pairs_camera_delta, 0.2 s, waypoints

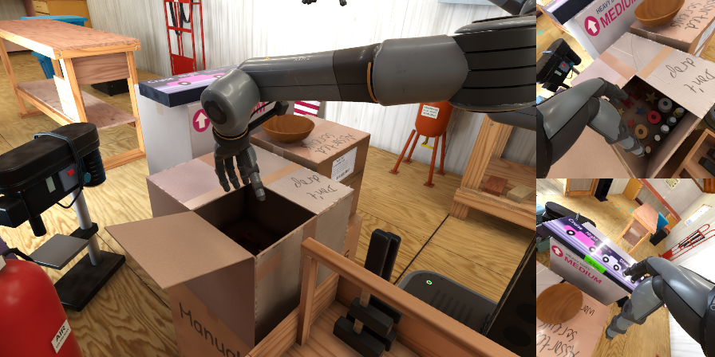R 157 -497 933, -2 86 50, -73 -36 58, 96, tips 17 -13 122, 29 106 124, 6 107 125, -18 107 121. L -39 17 702, 28 89 37, 43 23 -87, 91, tips 16 7 124, 28 -100 125, 6 -101 125, -17 -100 121. Camera 1200, 2 -86 -50

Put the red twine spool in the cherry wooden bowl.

R: position x=+0 y=+0 z=+0 | L: position x=+14 y=-3 z=+14 rotation rx=-0.7 ry=+5.8 rz=-0.6 grip=-1 thumb thumb_x=+0 thumb_y=+0 thumb_z=+0 index index_x=+0 index_y=+0 index_z=+0 middle middle_x=+0 middle_y=+0 middle_z=+0 ring ring_x=+0 ring_y=+0 ring_z=+0
